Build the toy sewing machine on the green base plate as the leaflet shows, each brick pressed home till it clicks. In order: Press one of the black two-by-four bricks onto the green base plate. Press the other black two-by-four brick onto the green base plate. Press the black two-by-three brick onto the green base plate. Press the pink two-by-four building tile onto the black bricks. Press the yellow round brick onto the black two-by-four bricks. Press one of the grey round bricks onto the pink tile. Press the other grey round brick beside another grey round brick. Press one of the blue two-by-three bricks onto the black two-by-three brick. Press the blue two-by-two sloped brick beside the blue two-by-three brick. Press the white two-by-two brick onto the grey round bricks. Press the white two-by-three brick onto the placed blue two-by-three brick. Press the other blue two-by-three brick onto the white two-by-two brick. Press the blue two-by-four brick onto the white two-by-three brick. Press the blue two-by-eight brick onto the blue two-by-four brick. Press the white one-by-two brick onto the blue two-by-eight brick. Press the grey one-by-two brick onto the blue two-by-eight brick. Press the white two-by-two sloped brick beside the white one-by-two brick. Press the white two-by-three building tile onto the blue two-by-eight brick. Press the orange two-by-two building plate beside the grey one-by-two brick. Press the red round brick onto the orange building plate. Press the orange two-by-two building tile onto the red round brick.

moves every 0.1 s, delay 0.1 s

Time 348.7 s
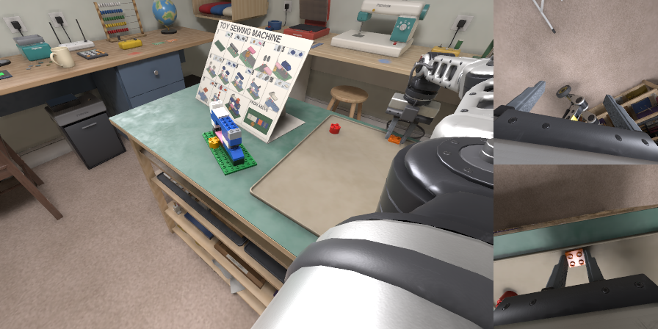C542 R615599387500600500579500439031e589532321 L370573187500600500495500600110e412531130 E453542

R494473497
R483465492500498501500e518496479
R471464486500495500500e521498473
R460470481500492500500
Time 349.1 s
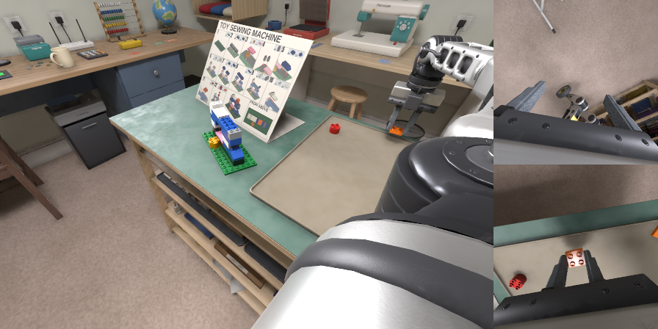C542 R609588385500600500581500441031e593530316 L370573187500600500495500600110e412532130 E453542

R454478477499490500500
R450485476499488501500
R448488476499487501500
R448489476499487501500
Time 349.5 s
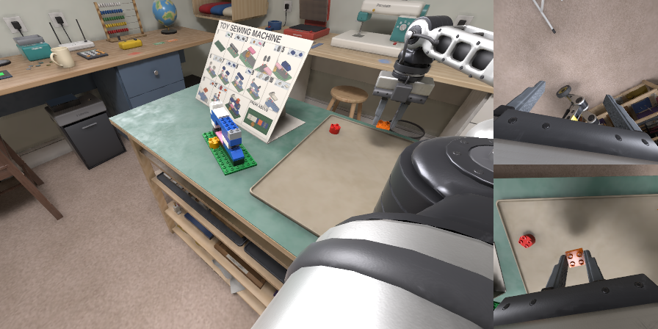C542 R590579376500600501589500454031e600529305 L370573187500600500495500600110e412531130 E453542

R448489476499488501500e503501494
R448490477499488501500e500503500
R447489477499487500500e497502506
R446489478499487500500e495501510
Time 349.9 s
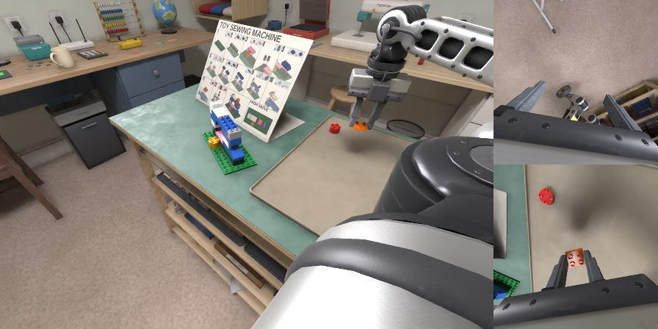C542 R568574366500600500596500471031e601528302 L370573187500600500495500600110e412531130 E453542

R447489479500487501500e491502516
R446490480499487501500
R446490482499488501500
R446490483499488500500
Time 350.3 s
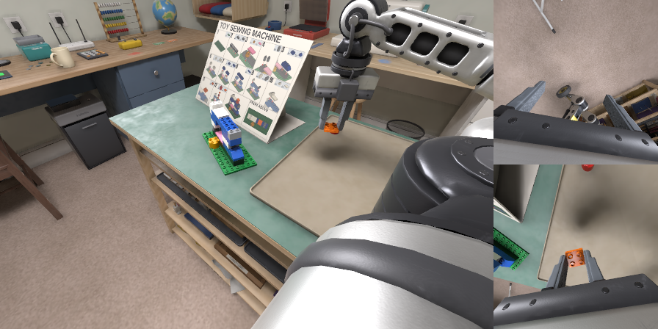C542 R545570358500600500599500489031e598529308 L370573187500600500495500600110e412531130 E453542

R446489485500487500500
R446489487500487500500
R445490490499488501500
R445491496499488501500
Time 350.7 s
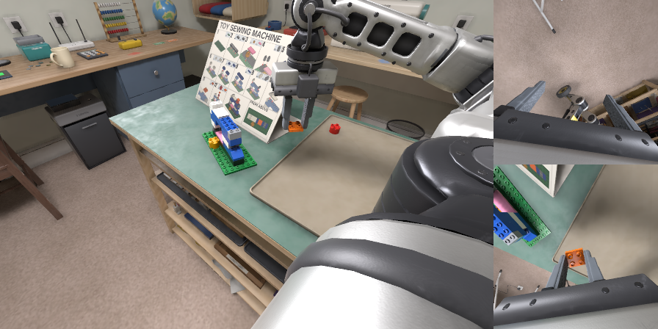C542 R522565352501600500600499508031e587530322 L370573187500600500495500600110e412531130 E453542

R446491503500488500500
R450493516501488500500
R455496529500487500500
R462500540500487501500e457498517 Le500501500
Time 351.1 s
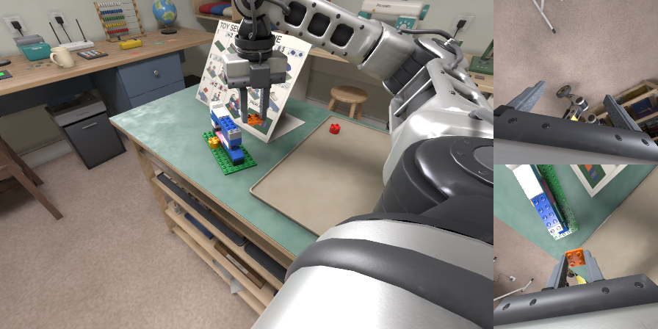C542 R500562356501600500597499526031e568531336 L370573187500600500495500600110e412531130 E453542

R468505543501488501500e463497512
R477510536501491501500
R486515525501494500500
R494514514
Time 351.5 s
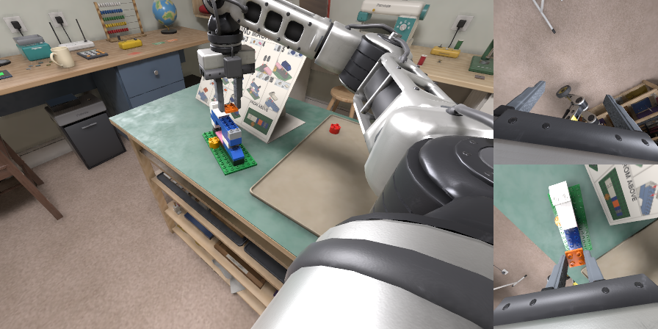C542 R488564371500600499591500541031e551530342 L370573187500600500495500600110e412532130 E453542

R499511505
R501506501
R501503500
hold
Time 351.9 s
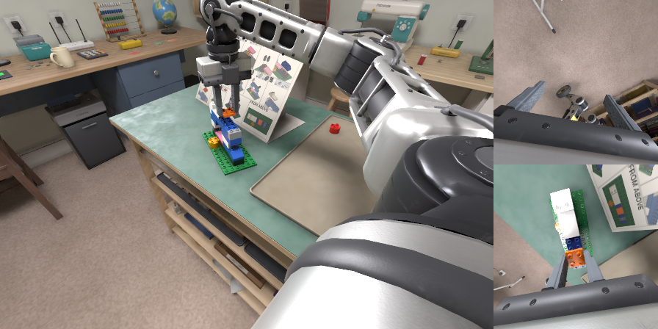C542 R487568373500600500591500542031e549531343 L370573187500600500495500600110e412532130 E453542

hold
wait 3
R500505501
R500509501500501500500
R500511500
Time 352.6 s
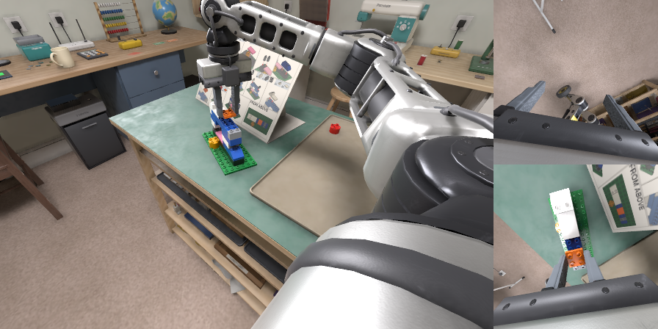C542 R487569374500600500591500542031e549532343 L370573187500600500495500600110e412532130 E453542

R500510500
R500509500
R500507500
R500506500
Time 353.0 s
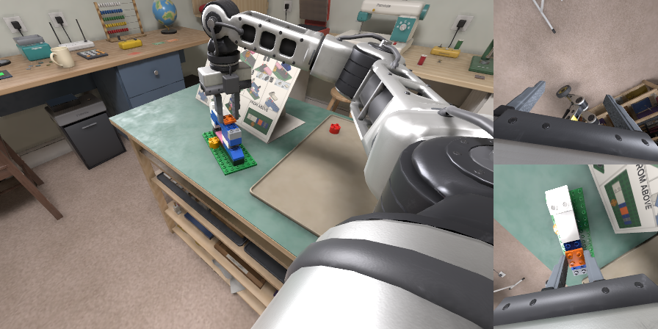C542 R487574374500600500591500541031e550533343 L370573187500600500495500600110e412532130 E453542

R500506500
R500507500
R500509500
R500511500
R500513500
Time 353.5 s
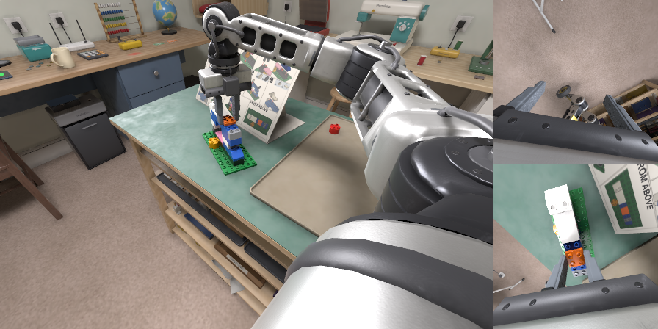C542 R487574374500600500591500541031e550534343 L369573187500600500495500600110e412532131 E453542

hold
hold
R500506500
R500500500
R499499499
